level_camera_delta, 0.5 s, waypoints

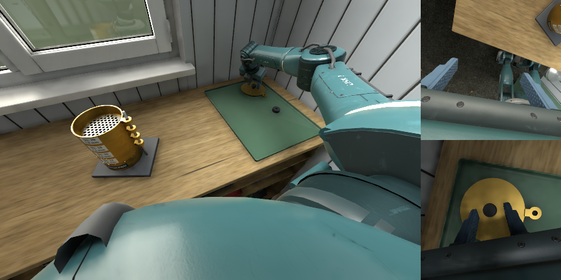R 218 430 715, 32 86 39, 76 1 -64, 44. L -466 115 26, 0 100 0, 86 0 51, 110. Base. Head -31 51. Camera 1273, 0 77 64, 100 0 0

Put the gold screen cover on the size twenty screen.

R499515500500500500500 L500500500
